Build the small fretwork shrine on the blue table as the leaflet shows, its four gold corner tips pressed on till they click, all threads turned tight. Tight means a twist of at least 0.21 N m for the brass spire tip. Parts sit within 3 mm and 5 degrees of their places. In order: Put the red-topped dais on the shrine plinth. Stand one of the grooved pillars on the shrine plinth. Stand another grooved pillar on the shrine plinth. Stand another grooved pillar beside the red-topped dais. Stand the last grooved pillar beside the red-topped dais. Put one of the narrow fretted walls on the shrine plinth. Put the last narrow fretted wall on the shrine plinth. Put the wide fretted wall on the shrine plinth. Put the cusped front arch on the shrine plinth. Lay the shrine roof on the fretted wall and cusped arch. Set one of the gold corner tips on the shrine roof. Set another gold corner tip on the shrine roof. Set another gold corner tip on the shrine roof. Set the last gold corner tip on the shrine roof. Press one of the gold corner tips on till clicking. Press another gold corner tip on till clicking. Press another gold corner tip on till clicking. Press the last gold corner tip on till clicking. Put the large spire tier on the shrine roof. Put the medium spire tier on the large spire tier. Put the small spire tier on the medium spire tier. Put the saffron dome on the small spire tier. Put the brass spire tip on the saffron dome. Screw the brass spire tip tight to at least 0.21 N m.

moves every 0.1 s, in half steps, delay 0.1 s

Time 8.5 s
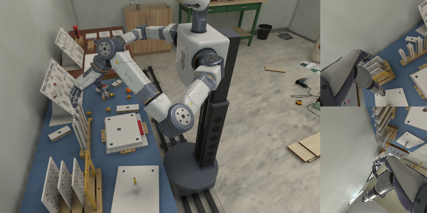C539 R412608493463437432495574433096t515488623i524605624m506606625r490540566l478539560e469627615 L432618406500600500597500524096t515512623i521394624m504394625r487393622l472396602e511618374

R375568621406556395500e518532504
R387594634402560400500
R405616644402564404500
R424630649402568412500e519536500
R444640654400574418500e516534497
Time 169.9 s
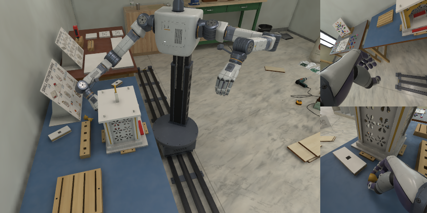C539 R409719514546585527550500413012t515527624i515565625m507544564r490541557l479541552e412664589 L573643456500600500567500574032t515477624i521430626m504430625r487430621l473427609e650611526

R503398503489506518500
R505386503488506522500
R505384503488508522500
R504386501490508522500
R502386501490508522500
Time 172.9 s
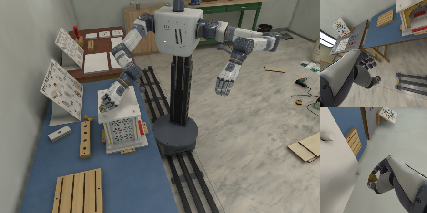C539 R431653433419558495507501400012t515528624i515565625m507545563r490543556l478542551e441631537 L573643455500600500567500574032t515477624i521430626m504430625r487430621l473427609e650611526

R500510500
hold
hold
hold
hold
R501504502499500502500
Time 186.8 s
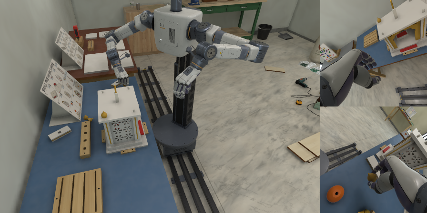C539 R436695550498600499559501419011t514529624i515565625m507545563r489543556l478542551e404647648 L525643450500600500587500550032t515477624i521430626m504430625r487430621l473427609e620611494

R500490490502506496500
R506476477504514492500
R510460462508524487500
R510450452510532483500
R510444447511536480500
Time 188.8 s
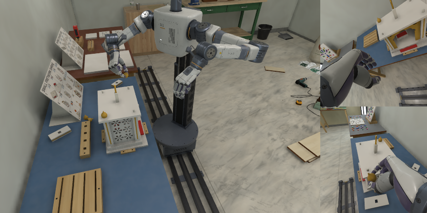C539 R447649507555581480462502407011t514529624i515565625m507545563r489543556l478542551e406650609 L524643450500600500587500550032t515477624i521430626m504430625r487430621l473427609e620611494

R512480465489536481500
R510494469488536482500
R509508474486536483500
R510524479486536483500
R509540484483536482500
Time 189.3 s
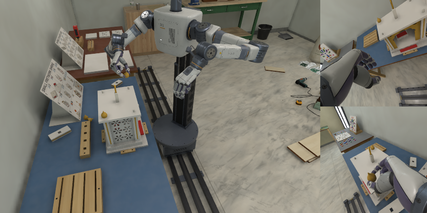C539 R450645498557569454436502423011t515529624i515565625m507545563r489543556l478542551e411656604 L524643450500600500587500550032t515477624i521430626m504430625r487430621l473427609e620611494

R506552488483534485500e546564522
R504556495487528487500e544556525
R503546498490520492500
R503528501495512496500
hold
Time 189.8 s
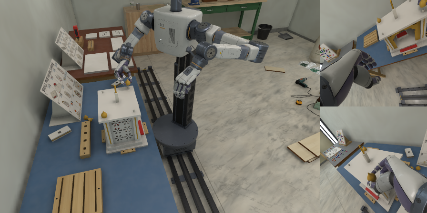C539 R451655494550555433419503442011t516529624i515565625m507545563r489543556l478542551e422670609 L524643450500600500587500550032t515477624i521430626m504430625r487430621l473427609e620611494

hold
hold
R499504498497500499500
R499508498493500500500
R500514500
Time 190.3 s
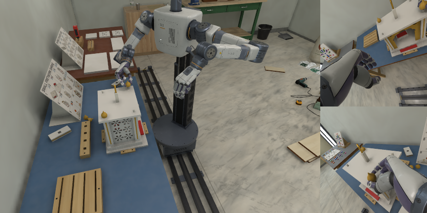C539 R451657494549553431417502444011t516529624i515565625m507545563r489543556l478542551e424672610 L524643450500600500587500550032t515477624i521430626m504430625r487430621l473427609e620611494

R498516501496500501500
R500520500
R500522500
R500518500
R500516500
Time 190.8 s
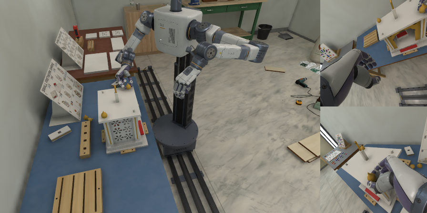C539 R451662494548552429417501444011t516529624i515565625m507545563r489543556l478542551e426674613 L524643450500600500587500550032t515477624i521430626m504430625r487430621l473427609e620611494

hold
hold
hold
Rt501521493i503480493
Rt500507498i501493498
Rt500499500i500501500
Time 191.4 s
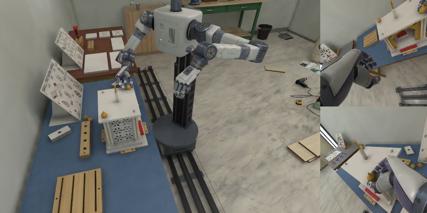C539 R451663494548551429417500444012t516529624i516566625m507545563r489543556l478542551e426675614 L524643450500600500587500550032t515477624i521430626m504430625r487430621l473427609e620611494

Rt500497500i500503500
Rt500495500i500505500
R499502498t499489500i499511500m500499505r500500503l500499504
Rt499489500i499512500m500499506r500499504l500499503
Rt498490500i499512500m500500506r500498507l501498506
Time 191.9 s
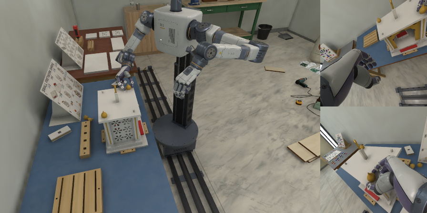C539 R451663494548551429417500444023t516521624i516572625m507544565r489542558l478541553e426675614 L524643450500600500587500550032t515477624i521430626m504430625r487430621l473427609e620611494

Rt499495500i499508500m500500506l501499503
Rt499501500m500500505r500500504l500500503
Rt500503500m500499504r500500503l500500502
Ri499502500r501500503l501499502
Rt500502500i499501500r501500503l501499502
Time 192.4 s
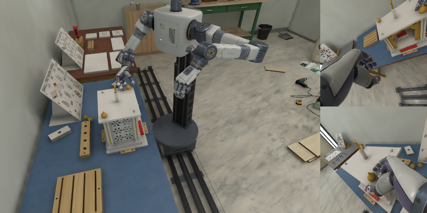C539 R451663494548552429417500444031t515516624i515581625m507544573r490541564l478540558e426675614 L524643450500600500587500550032t515477624i521430626m504430625r487430621l473427609e620611494

Ri499500500m500500501r500499503
Ri499499500
Ri499498501
Ri499498501
Ri499498500
Ri499498500r500501500
Ri499498500
Ri499497500
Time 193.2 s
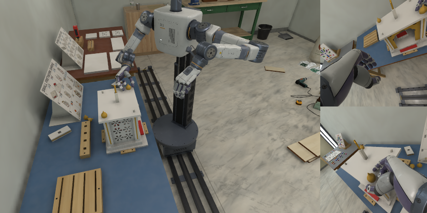C539 R451663494548551429417500444028t515517624i515578626m507543574r490540567l479539559e426675614 L524643450500600500587500550032t515477624i521430626m504430625r487430621l473427609e620611494

Rr500501500
R500502500i499497499
R496494505r500501499
R491482511
R484458519r500500499e472476505
R475446524503496501500t500498500i500502500e457464505
R447466529512488506500i501503500
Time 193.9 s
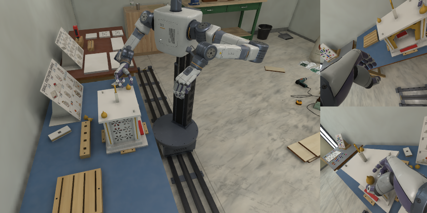C539 R449657497548552429417501444027t515518624i514575625m507543574r490541566l479539559e424673615 L524643450500600500587500550032t515477624i521430626m504430625r487430621l473427609e620611494

R419494531518480512500
R402516534521476517500
R400522535520476518500
R403526535520476518500
R405526534518476519500
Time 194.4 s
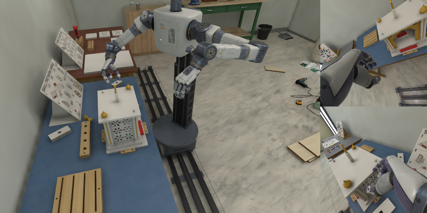C539 R428659506552567447428501431030t515516624i515578625m507543574r490541566l479539559e408658624 L524643450500600500587500550032t515477624i521430626m504430625r487430621l473427609e620611494

R405528534519476521500
R406528533518476522500
R408534532516476523500
R414544530516474523500
R423556526514474524500
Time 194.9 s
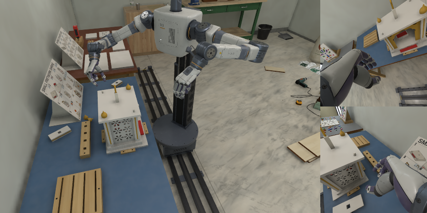C539 R404667515546583469444500417030t515516624i515578625m507543574r490541566l479539559e401647631 L524643450500600500587500550032t515477624i521430626m504430625r487430621l473427609e620611494

R435570523515474526500
R451584517513476525500
R466592511511478524500
R483582507508482519500
R492562503505488514500e504508492
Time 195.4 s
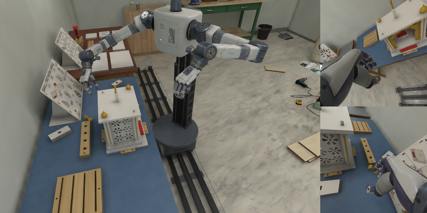C539 R390687520533594488463501407030t515516624i515578625m507543574r490541566l479539559e401647629 L524643450500600500587500550032t515477624i521430626m504430625r487430621l473427609e620611494

R498534501501494509500
R500512500
hold
hold
B501501500
B505507500
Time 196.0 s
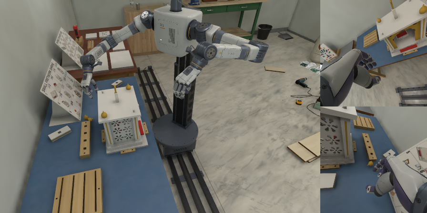C539 R390693520528595490467500406030t515516624i515578625m507543574r490541566l479539559e402648628 L524643450500600500587500550032t515477624i521430626m504430625r487430621l473427609e620611494

B513519500
B523531500
B530540500
B531544500
B531543500
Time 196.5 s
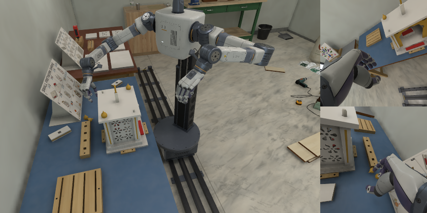C539 R393693506528595489467500406030t515516624i515578625m507543574r490541566l479539559e405648614 L528643437500600499587500550032t515477624i521430626m504430625r487430621l473427609e623611480

B526536500
B518526500
B509513500
hold
hold
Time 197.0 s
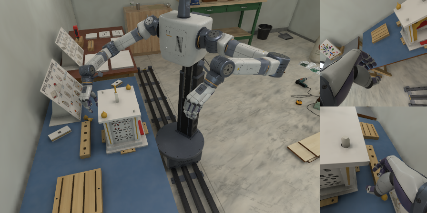C539 R399693485528595490467500406030t515516624i515578625m507543574r490541566l479539559e411648594 L534644415500600500587500550032t515477624i521430626m504430625r487430621l473427609e628611460

hold
hold
hold
hold
hold
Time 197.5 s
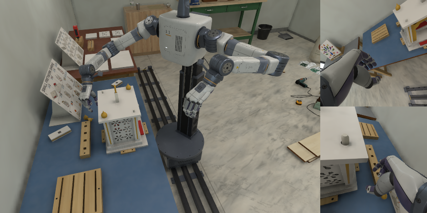C539 R398693486528595490467500406030t515516624i515578625m507543574r490541566l479539559e411648594 L533643417500600500587500550032t515477624i521430626m504430625r487430621l473427609e628611460

hold
hold
hold
R486510505502494506500
R467522513503490512500
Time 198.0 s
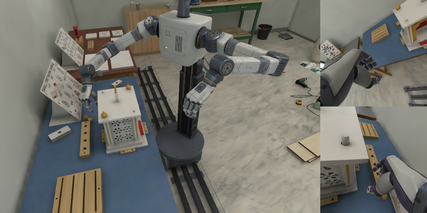C539 R398693486528595490467500406030t515516624i515578625m507543574r490541566l479539559e411648594 L533643417500600500587500550032t515477624i521430626m504430625r487430621l473427609e628611460

R444534521505482518500
R430544526507478524500
R421550530508476529500
R424548530505476528500
R438538523503480525500
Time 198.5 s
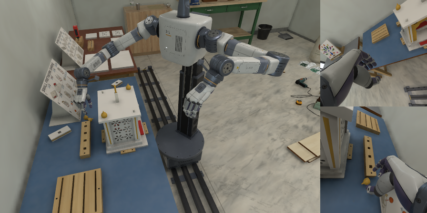C539 R384702492513599498482500402030t515516624i515578625m507543574r490541566l479539559e411648592 L533643416500600500587500550032t515477624i521430626m504430625r487430621l473427609e628611460

R455530519502484518500
R475516510
R491504504501496504500
R500500500
hold
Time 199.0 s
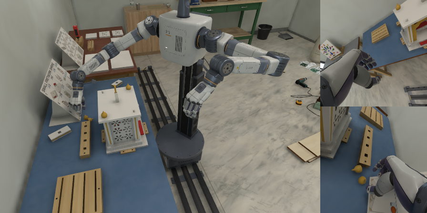C539 R373708496500600500493500400030t515516624i515578625m507543574r490541566l479539559e411649591 L533643416500600500587500550032t515477624i521430626m504430625r487430621l473427609e628611460

hold
hold
R504514499t500501500
R509530499t500505500i500495500m500500499
R512548499t500502500i500497500m499500500
R509556499499502498500t500505500i500496500m500500499
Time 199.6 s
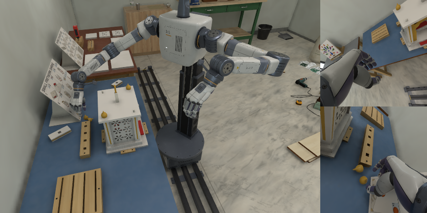C539 R374711496500600500493500400029t515517624i515578625m507543574r490541566l479539559e412650590 L533643416500600500587500550032t515477624i521430626m504430625r487430621l473427609e628611460

R504552499i500496500m500500501
R500536500t500511500i500489500
R502520499t500510500i500489500
Rt500504499i500496499m500500499
R501502502t501509498i501492498m500500497r500500497l500501498
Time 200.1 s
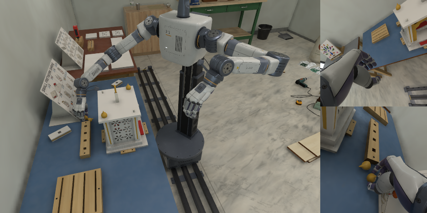C539 R375721495500600500493500400014t515526625i515567625m506543575r490541566l479539559e414654588 L533643416500600500587500550032t515477624i521430626m504430625r487430621l473427609e628611460

Rt502514496i502488496l501500497
Rm500500497r500500497
Ri502488497m500500497r500500497l501501498
Rm500500497r500500497l501500498
Ri501488497m500500497l500500498
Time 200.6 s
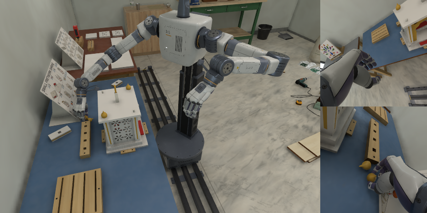C539 R375721496500600500493500400012t515528624i516566625m507544571r490541563l479539556e414654588 L533643416500600500587500550032t515477624i521430626m504430625r487430621l473427609e628611460

Rm500500497r500500497l500500498
hold
Rm500500497r500501497l500501498
hold
Rm500500497r500501498l500501498
hold
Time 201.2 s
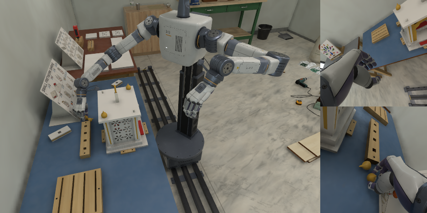C539 R375721496500600500493500400012t515528624i515566625m507544565r490541558l479540553e415654588 L533643416500600500587500550032t515477624i521430626m504430625r487430621l473427609e628611460

R500500500t502516496i503485496m500501498r499501499l500501499
R500490500t503525492i504477492
R500474500t503526491i504475491r499501499
R499440498500506500500t503527490i504474489r500501499e482472520
R499412498500512500500
R500394500500516500500
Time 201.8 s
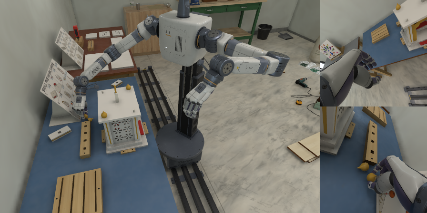C539 R375716495500600500491500400011t515529624i516566625m507545563r490542556l478541551e413652590 L533643416500600500587500550032t515477624i521430626m504430625r487430621l473427609e628611460

R501392502500516500500
R500390500500516500500
R502390499500518500500
R512392497499520498500t507527490i499474489
R525396495499520498500
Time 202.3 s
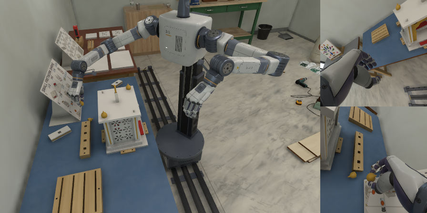C539 R376689495500600499477499403011t513529624i521565625m507545563r490543556l478541551e408642596 L533643416500600500587500550032t515477624i521430626m504430625r487430621l473427609e628611460

R541402489500520500500t509527490e487466499
R555408484500520500500i495473488e489468491
R571426480502522499500
R584438474502522499500t510527490i494473488
R593450473500520500500
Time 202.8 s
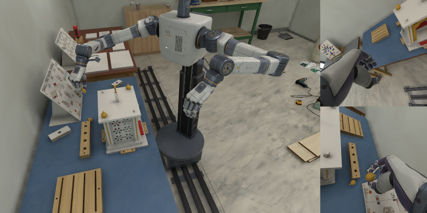C539 R387665493500600499459499409010t514529624i526564625m507545563r490543556l478541551e405635596 L533643416500600500587500550032t515477624i521430626m504430625r487430621l473427609e628611460

R597454472499518498500t511527490i495472488
R597460472499520498500i498473488
R593466473500518500500t505528489i500474490
R570492478502514499500t498528490i504478492
R544516487502508499500
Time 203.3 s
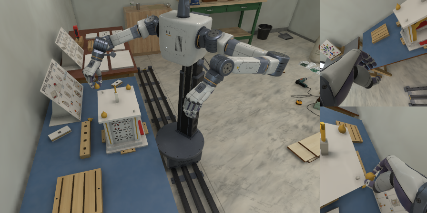C539 R411654486500600498444498417010t527529624i515564624m507545563r490543556l478541551e406634584 L533643416500600500587500550032t515477624i521430626m504430625r487430621l473427609e628611460

R521522495t493525491i504476491
Ri505474490
hold
Rt494524491i505473489
hold
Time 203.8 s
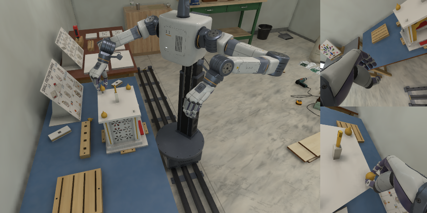C539 R417656484500600498441499419011t522530624i519566626m507545563r490543556l478541551e407636580 L533643417500600500587500550032t515477624i521430626m504430625r487430621l473427609e628611460

R497500499501500502500t500526490i499472488
R496502501506500505500t505526490
R497504502510500508500
R498504501511500509500t506527490i505474490
R498504501507500507500t502527490e497488492
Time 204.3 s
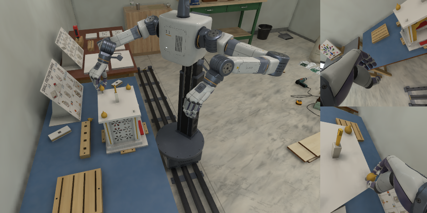C539 R416657485497600502441500419011t518529624i515565625m507545563r490543556l478541551e407635579 L533643416500600500587500550032t515477624i521430626m504430625r487430621l473427609e628611460

R498502501
R498502501
R500506500t500526490i501473489
R500514500
R500520500
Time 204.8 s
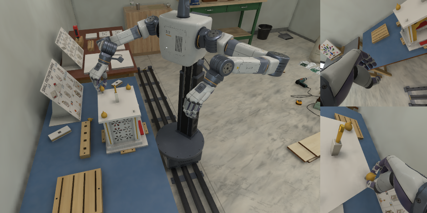C539 R416657485494600505441501419011t518529624i518566626m507545563r490543556l478541551e407634578 L533643416500600500587500550032t515477624i521430626m504430625r487430621l473427609e628611460

R500522500
R500520500
R500518500
hold
hold
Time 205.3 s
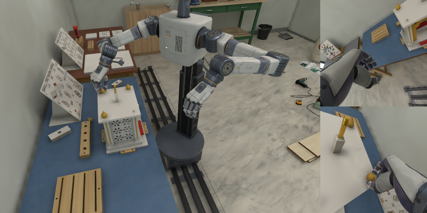C539 R416662485494600505441501419011t518529624i515565625m507545563r490543556l478541551e407636579 L533643416500600500587500550032t515477624i521430626m504430625r487430621l473427609e628611460

hold
Rt500526490
R498496501
R499484498
R499478498
Rt499526490
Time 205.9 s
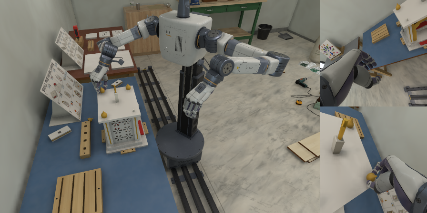C539 R416660485494600505441501419011t518529624i515565625m507545563r490543556l478541551e407635578 L533643416500600500587500550032t515477624i521430626m504430625r487430621l473427609e628611460

hold
R502500499
hold
hold
hold
R502500499501500504500
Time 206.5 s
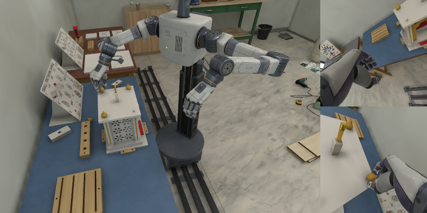C539 R416659485494600505441501419011t516529624i515565625m507545563r490543556l478541551e407635578 L533643416500600500587500550032t515477624i521430626m504430625r487430621l473427609e628611460

R503500498500500507500
hold
R502502499
R500508500501500502500
R500514500
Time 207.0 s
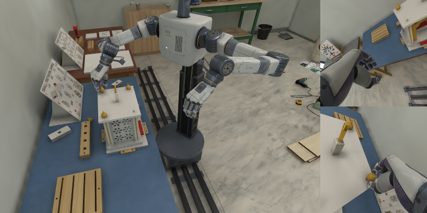C539 R416659484491599505441499419011t516529624i515565625m507545563r490543556l478541551e407635577 L533643416500600500587500550032t515477624i521430626m504430625r487430621l473427609e628611460

R500516500
R500518500t500526491i505473489
R500512500
hold
Rt504526491
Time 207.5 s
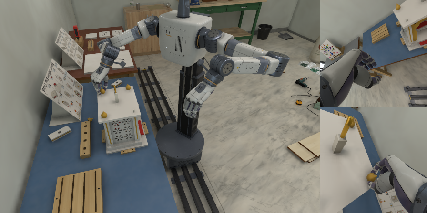C539 R416662484490599506441499419011t513529624i520565625m507545563r490543556l478541551e408636577 L533643416500600500587500550032t515477624i521430626m504430625r487430621l473427609e628611460

Rt508526490
hold
Rt505514496i498486495
R498504501t499500500i500499500
R498502501t499498500i500502500
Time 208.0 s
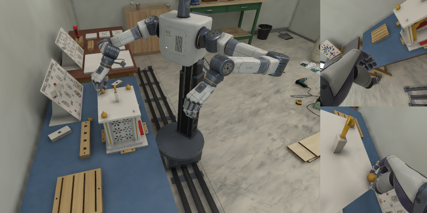C539 R416662484490599505441498419011t510529623i521564625m507545563r490543556l478541551e408636577 L533643417500600500587500550032t515477624i521430626m504430625r487430621l473427609e628611460

Rt499497500i501504500
R500496500t501490500i500510501m500499503r500499502l500499502
R500484500t504489500i497513500m500499506r500497503l500499504
R502460499500498500500t505493500i496511500m500500507r500498506l500499503
R503438498501492502500i496502499m500500506r500499504l501499505
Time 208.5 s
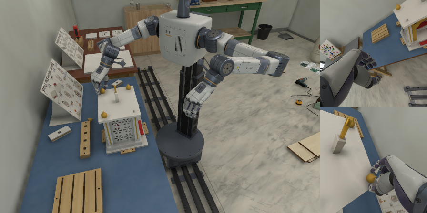C539 R416661484490599506441499419024t511519624i521574626m507544566r490542558l478541553e408636577 L533643416500600500587500550032t515477624i521430626m504430625r487430621l473427609e628611460

R502424499502482503500t502498501i497501500m499500505r500500503
R494424502505470507500i498500500m499500504r500500502l501499504
R486434505506464508500r500500502
R478452508504462509500i499500500r500500502
R474474511503462508500r500500502l500500501e488478532
